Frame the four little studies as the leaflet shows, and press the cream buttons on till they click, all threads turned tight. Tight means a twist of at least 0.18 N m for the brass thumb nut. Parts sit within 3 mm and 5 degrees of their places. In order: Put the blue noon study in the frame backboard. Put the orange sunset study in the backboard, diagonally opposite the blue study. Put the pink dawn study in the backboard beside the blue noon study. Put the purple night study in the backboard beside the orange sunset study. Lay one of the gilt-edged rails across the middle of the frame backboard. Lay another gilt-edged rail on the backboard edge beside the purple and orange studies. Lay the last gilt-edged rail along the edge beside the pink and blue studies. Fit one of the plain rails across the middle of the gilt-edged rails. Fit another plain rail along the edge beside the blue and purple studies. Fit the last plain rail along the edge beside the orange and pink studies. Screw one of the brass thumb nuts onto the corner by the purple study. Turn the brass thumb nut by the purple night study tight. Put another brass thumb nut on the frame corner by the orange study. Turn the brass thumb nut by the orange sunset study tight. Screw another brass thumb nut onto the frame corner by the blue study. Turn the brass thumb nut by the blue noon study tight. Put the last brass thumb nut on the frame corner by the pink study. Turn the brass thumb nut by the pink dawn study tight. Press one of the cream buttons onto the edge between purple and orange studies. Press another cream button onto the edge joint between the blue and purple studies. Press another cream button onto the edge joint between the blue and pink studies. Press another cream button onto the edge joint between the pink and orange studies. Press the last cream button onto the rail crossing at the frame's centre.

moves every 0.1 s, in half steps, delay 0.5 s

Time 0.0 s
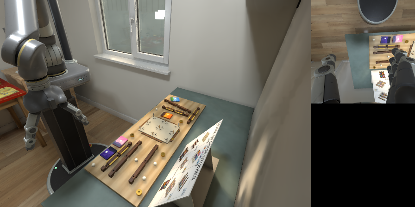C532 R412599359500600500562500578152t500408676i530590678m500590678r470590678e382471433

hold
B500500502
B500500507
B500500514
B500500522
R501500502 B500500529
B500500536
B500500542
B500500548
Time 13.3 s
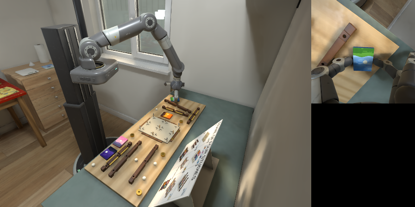C532 R544675544500600500505500600057t500459665i530624657m500539667r470625657e488526527

Rm500496494
Rt500502499m500500501r500499501
Rt500499504i500498502m500498501r500495505
Ri500496503r500493506
Rt500500502i500495504m500496498r500493506
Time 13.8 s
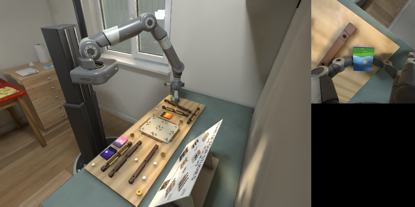C532 R544675544500600499505501600053t500460663i530624658m500536664r470625657e488527528

Rt500502500i500496503
Rt500502498i500494505r500495504
Rt500502498i500494505m500497498
Ri500496503
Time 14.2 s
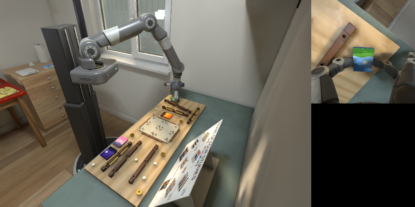C532 R544675544500600500505500600050t500462661i530623659m500535662r470623659e488527527

Ri500500499
hold
Ri500498501
R500500500
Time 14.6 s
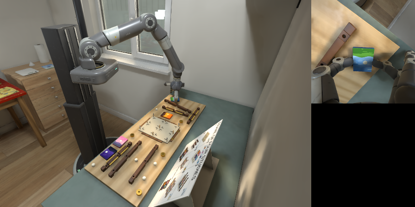C532 R544675544500600500505500600049t500461662i530616664m500534661r470616665e488527527

R499498498
Rt500503499i500498502
Rt500503498
hold
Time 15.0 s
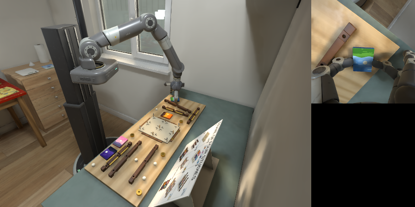C532 R544675544500600500505500600048t500462661i530614665m500533660r470614666e488527527

hold
Ri500501499m500497500
R501498502
Ri500500499
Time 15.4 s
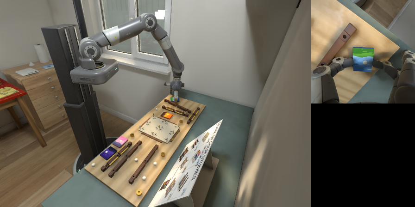C532 R544675544500600500505500600048t500462660i530611667m500533660r470614666e488526527

hold
hold
Rt500502499i500503498m500497499r500502498
hold
Ri500503498r500503498
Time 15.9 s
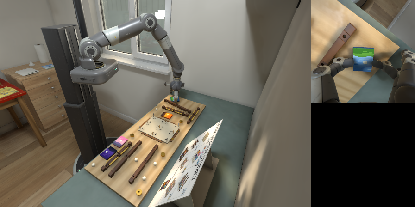C532 R544675544500600500505500600046t500463659i530611667m500533660r470614666e488526527

Ri500503498r500503498
Ri500503498r500503498
Ri500503498
Ri500503498r500501499
hold
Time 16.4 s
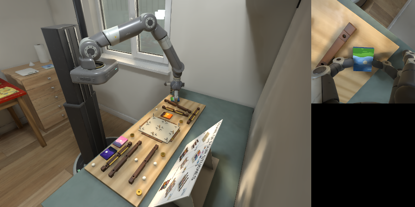C532 R544675544500600500505500600046t500463659i530613666m500533660r470615665e488526527

hold
R499494498i500509492r500508493
R499484498
R500464500i500507494r500507494
R500446500e481460503
R499440496
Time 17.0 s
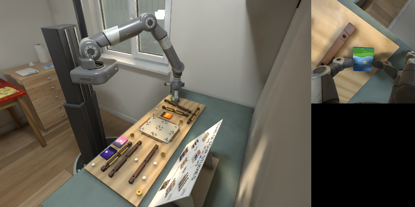C532 R544675544500600500505500600046t500463659i530617663m500533660r470618663e488526527

R496444490
R491462465500504500500
R483480438500510500500
R473494406500514500500
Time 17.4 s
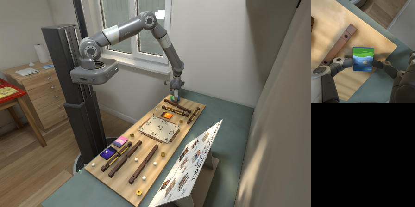C532 R544671544500600500505500600046t500463659i530625656m500533660r470625657e487523527

R468498382500516500500
R462500366498518501500
R461500361500518503500e499476426
R461500361501520502500e496478420
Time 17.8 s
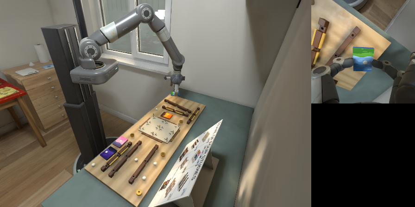C532 R543660540500600500506500600046t500463659i530626655m500533660r470626656e483514525

R459500360500520500500
R459500360498520501500
R461500361498518501500
R461500361498518501500
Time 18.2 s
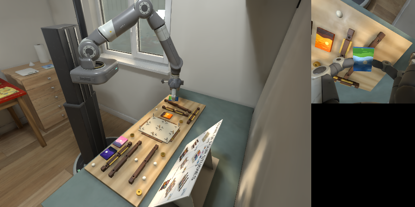C532 R536659516500600500518500598046t500463659i530626655m500533660r470626656e483507511

R459500360500520500500
R460500364500520500500
R463502370498518501500e482504425
R469504392498514501500e485508441
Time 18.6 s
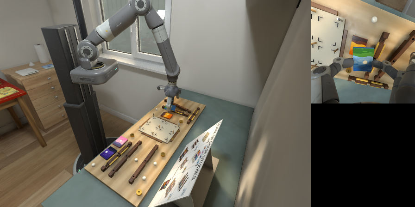C532 R528659485500600500532500595046t500463659i530626655m500533660r470626656e482503493

R477506416499512498500e490510453
R486510448499508498500e495510470
R492510475e501510486
R498510494
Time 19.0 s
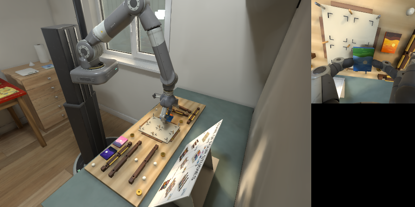C532 R519659454500600500546500589046t500463659i530626655m500533660r470626656e478502472

R502508499
R500506500
R500502500
hold
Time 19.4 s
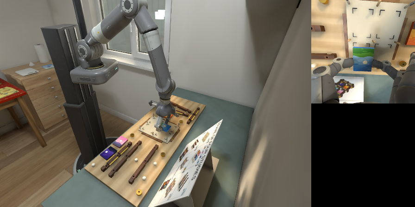C532 R514661435500600500554500584046t500463659i530626655m500533660r470626656e476504461

hold
hold
R500504500
R500510500503500500500
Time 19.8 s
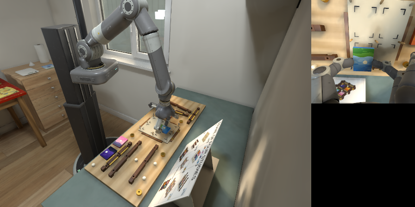C532 R513662434500600500554500584046t500463659i530626655m500533660r470626656e476505460

R500522500
R502532499
R500538500
R500536500
R500526500
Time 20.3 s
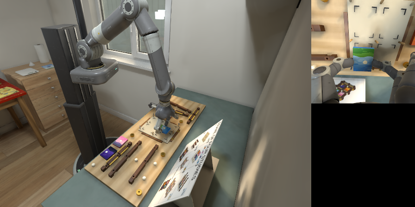C532 R513663435500600500554500584046t500463659i530626655m500533660r470626656e477505460

R500514500
hold
hold
hold
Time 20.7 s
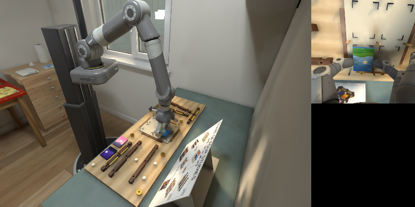C532 R514670434500600501554499584046t500463659i530626655m500533660r470626656e479511457

hold
hold
Rt500501500m500498500
R500498500t500500499m500499500
R500496500t500499502m500502500
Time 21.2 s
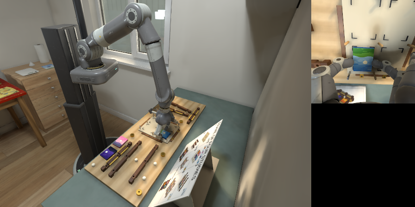C532 R514673434500600501554499584047t500463659i530626655m500533660r470626656e480514456

R500494500t500497505m500503502
R500492500t500495508m500507507
R500492500t500498504i500499501m500505507r500499501
Rt500499501
R500498500i500499501m500500501
Ri500499501
hold
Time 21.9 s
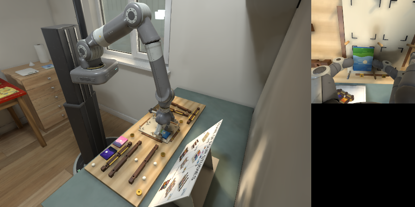C532 R514672434500600501554499584049t500462661i530626655m500534661r470626656e480513456

Rt500499500
R499502498
hold
R498506501498500501500
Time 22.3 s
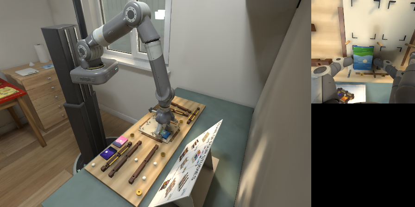C532 R514671434500600501554499584057t500459666i530626656m500540668r470625656e479512457

R500508503
R500508500
hold
R499502498
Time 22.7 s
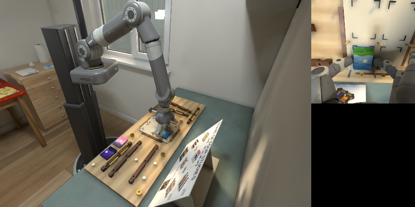C532 R514671434500600501554499584058t500459665i530625657m500540668r470625657e479512456

R500502500
hold
hold
Rt500504495m500495493
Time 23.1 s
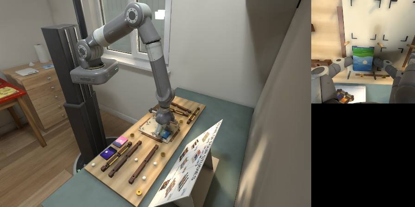C532 R514673435499600500554500584057t500459665i530625657m500540668r470625657e480513457

Rt500504493
Rm500496494
Rt500501500m500500501
Rt500499504i500496504m500498500r500497502
Rt500499504i500493506r500495504
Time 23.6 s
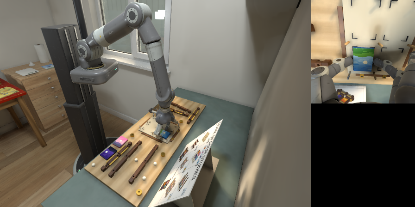C532 R514673434499600500554500584057t500459665i530625657m500539667r470625657e481513457

Rt500500502i500493506m500497498r500494505
Rt500501500m500498498r500492506
Rt500502498i500495503r500492506
Rt500503496i500496503m500497499r500493505
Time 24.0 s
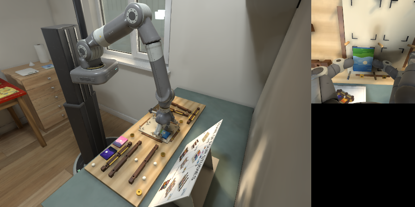C532 R514673434499600500554500584049t500463659i530625657m500535662r470625657e481513457

Ri500496503
Ri500496503r500497502
hold
hold
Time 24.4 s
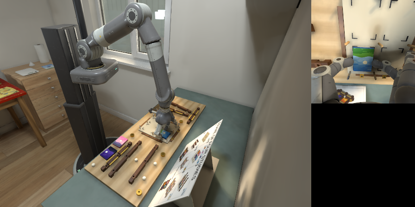C532 R514673434499600500554500584048t500462662i530618663m500533660r470616664e481513457

Ri500503498r500503498
hold
hold
Ri500503498r500503498
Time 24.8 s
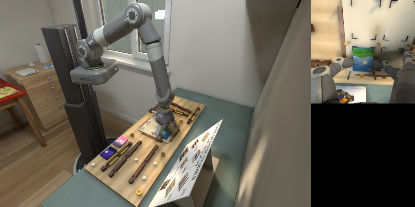C532 R514673434500600500554500584047t500463659i530612667m500533660r470612667e481513457

Ri500503498r500503498
Rr500503498
Ri500501499r500503498
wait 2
Ri500505496r500505495
hold
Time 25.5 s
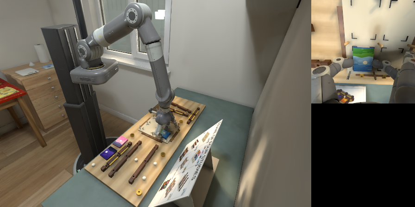C532 R514673434500600500554500584047t500463658i530618663m500533660r470617663e480513457

Rr500505495
Ri500505495
Ri500505495
Ri500505495
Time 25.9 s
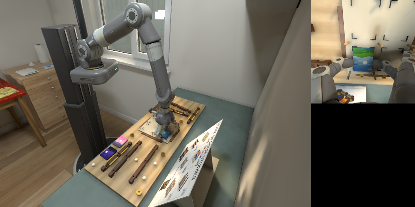C532 R514673434500600500554500584047t500463658i530615665m500533660r470620661e481513457

Ri500504496m500498499r500504496
Rt500501500i500502499m500499500r500502499
R500498500t500499501i500501500m500501500r500501500
R500496500t500498503m500502501
R500494500t500497505m500504504
R500492500t500496505i500501499m500506507r500501499
R500492500t500497504i500503498r500503497
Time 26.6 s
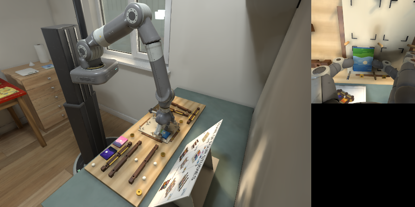C532 R514673434500600500554500584047t500463658i530620661m500533660r470620661e481513457

Ri500503497r500504496
R500498500i500503497m500500501r500505496
hold
hold
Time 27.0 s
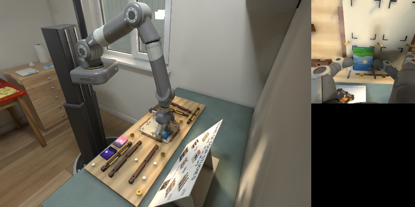C532 R514672434500600500554500584052t500461662i530621661m500536663r470620661e480513457

R500488500t500498502m500503505
R500474500t500494510m500506510
R500448500t500494509m500507509
R500430503
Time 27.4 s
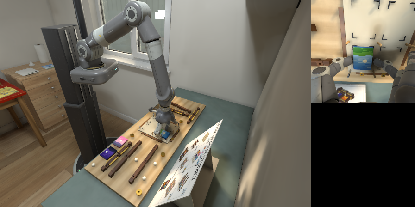C532 R514671434499600500554500584059t500458666i530624658m500540667r470622660e480512457

R505438514502500499500
R512460532503500497500t500500501
R526482563506500498500t500500501
R538494589507498496500e512494538
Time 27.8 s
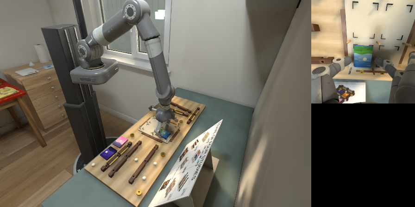C532 R514667434500600500554500584068t500454671i530624657m500545675r470625657e479510458

R548500612509498495500e516500542
R554500628512498492500e516502539
R554502631512498492500
R555502632512498492500
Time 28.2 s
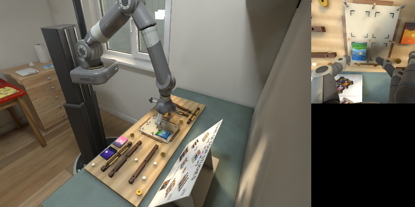C532 R515655439501600502554498584074t500451676i530624657m500548678r470625657e473500462

R554504631513498494500
R550506624513498494500
R544510605510498494500
R535512582508500493500
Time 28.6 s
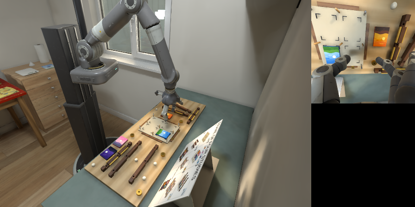C532 R526655465506599509552489585074t500451676i530624657m500548678r470625657e476499471

R522510550506500495500
R509508522
R504504505
hold
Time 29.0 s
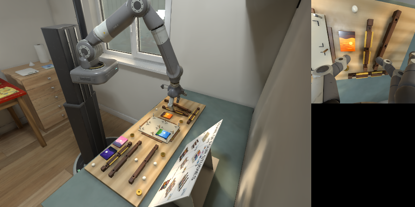C532 R537656493510598518551480584074t500451676i530624657m500548678r470625657e481502480

hold
R499500498
hold
hold
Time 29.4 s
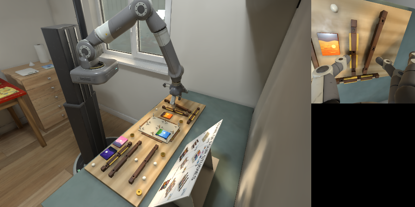C532 R542658503512597521550476583074t500451676i530624657m500548678r470625657e483506483

hold
R499504498
R497510497
R497522497
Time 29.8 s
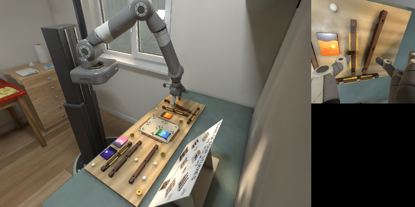C532 R542658503512597521550476583074t500451676i530624657m500548678r470625657e484506483

R499534498
R498540501
R500538500
R500526500
R499514498
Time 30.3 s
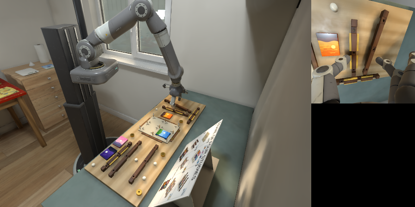C532 R541660503512597521550476583074t500451676i530624657m500548678r470625657e484507482

hold
Rt500499500
hold
hold
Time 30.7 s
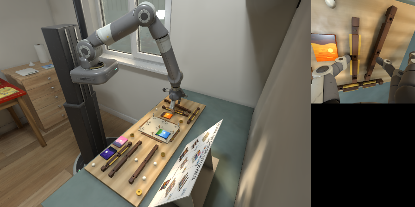C532 R541668503512597521550476583074t500451676i530624657m500548678r470625657e487513481

R503502503
R504500507
R509500516
R512502519
R510502515
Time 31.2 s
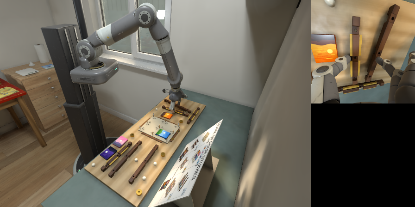C532 R541669503512597521550476583074t500451676i530624657m500548678r470625657e488514480

R506500510
R504498505t500500499
R500494500
R499486498
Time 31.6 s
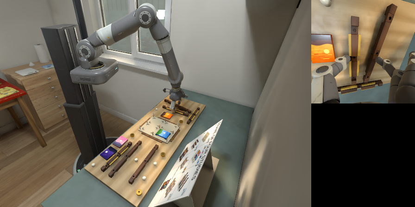C532 R542669505512597521550476583075t500450676i530624657m500548678r470625657e489514482

R499482498
Rt500500501
hold
hold
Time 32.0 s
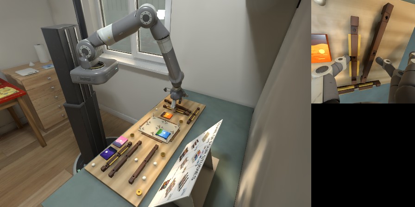C532 R544669507512597521550476583075t500450676i530624657m500548678r470625657e489515484

Rt500501500
R499496498t500504496m500494494
R500486500t500505495m500494493e492488507
R500474500500504500500t500506493m500495493e488478511
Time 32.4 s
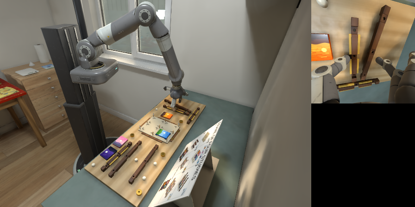C532 R543666506512597521550476583075t500450676i530624657m500548678r470625657e488513484

R496466498500514500500t500505493m500497495e483470515
R493464492500528500500t500503499m500497500r500499500
R487478488498550501500t500506499i500495504m500491498r500496503
R481492485497574503500t500501498i500501500m500501500r500501499
R476500481497592505500t500502500i500499501m500496498r500499501
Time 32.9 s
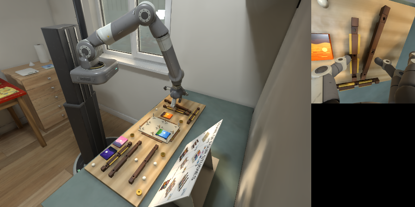C532 R543665506512597521550476583066t500453673i530624657m500542673r470625657e487512484

R474500480497600505500t500497499i500503498m500504499r500502499
R476500479498600504500t500499499i500501499m500500499
R476500479498598504500t500498498i500501499m500504500
R476500479498598504500m500502500e480522632
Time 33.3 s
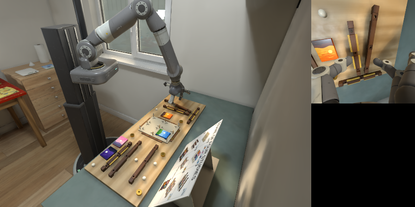C532 R542659505516597517568476570055t500459669i530623658m500537670r470623658e483505489

R477500480500600506500
R480500480501602504500
R479500476501602504500
R478500474501604504500
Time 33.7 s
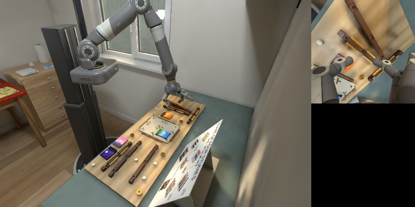C532 R537658500520598503598480506054t500460667i530624657m500537668r470625657e480502506

R476502476503604503500
R479504476504604502500
R478508474503602500500e505554533
R479510476503588500500e507548523
